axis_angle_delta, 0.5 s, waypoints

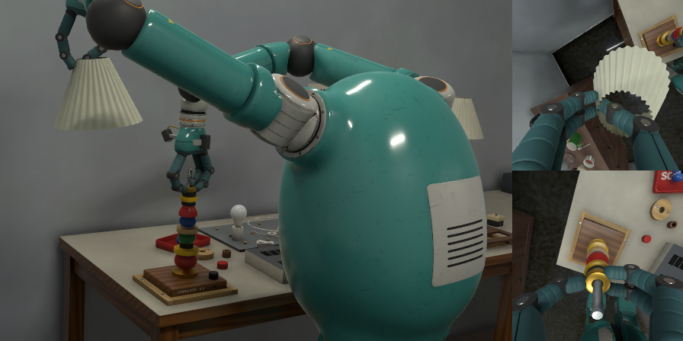R 370 150 222, 1 0 -100, 23 -97 0, 20, tips 0 -21 129, 12 15 130, -12 17 131. L 391 423 502, 13 17 -98, -61 -76 -22, 0, tips 0 8 145, 12 -7 147, -12 -6 147. Base. Camera -885 1181 601, 70 -69 -19, -69 -72 7

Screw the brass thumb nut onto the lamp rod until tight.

right position: 0.0 0.0 -0.1; rotation: 0.07 0.02 -1.00 1.8; gripper: 3.6; thumb: 0.0 -0.9 0.0; index: 0.0 1.2 0.0; middle: 0.0 1.0 0.0
left position: 0.0 0.0 0.0; thumb: 0.0 -0.7 -0.4; index: 0.0 0.5 -0.2; middle: 0.0 0.6 -0.2
base: 0.0 0.0 0.0
